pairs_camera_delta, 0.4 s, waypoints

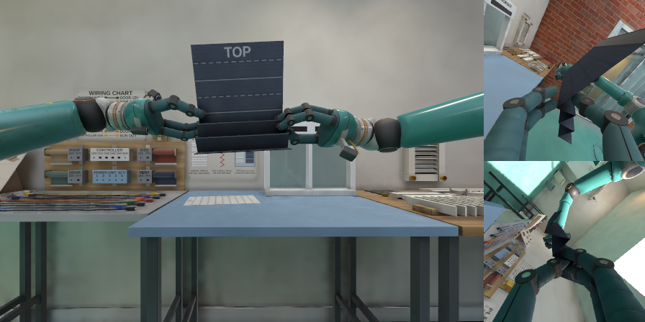R 84 -75 380, -99 -8 -10, 13 -63 -77, 0, tips 0 0 143, 12 3 144, -12 3 146. L -92 -88 396, 100 5 1, 3 -47 -88, 20, tips 0 19 146, 12 -17 147, -12 -18 147. Base. Head 0 0. Camera 981, 0 -100 0

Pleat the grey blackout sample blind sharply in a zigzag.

R: position x=+0 y=+0 z=+0 rotation rx=+2.2 ry=+0.1 rz=+0.0 grip=+1 thumb thumb_x=+0 thumb_y=+20 thumb_z=-13 index index_x=+0 index_y=-13 index_z=-7 middle middle_x=+0 middle_y=-18 middle_z=-10 | L: position x=+1 y=+3 z=-2 rotation rx=-13.0 ry=-7.0 rz=+1.5 grip=+1 thumb thumb_x=+0 thumb_y=+1 thumb_z=+0 index index_x=+0 index_y=-1 index_z=+0 middle middle_x=+0 middle_y=-1 middle_z=+0 | base forward=+0 left=+0 turn_left=+0.0
